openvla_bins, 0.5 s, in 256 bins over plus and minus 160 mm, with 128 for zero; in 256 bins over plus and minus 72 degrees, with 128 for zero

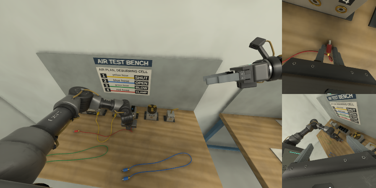R 247 -53 348, -85 13 51, 49 -20 85, 110. L -84 273 779, 3 59 80, 99 7 -8, 26. Base. Camera 736, 0 -75 -66

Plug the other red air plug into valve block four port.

128 128 128 128 128 128 255 127 101 90 128 128 128 59 128 128 128
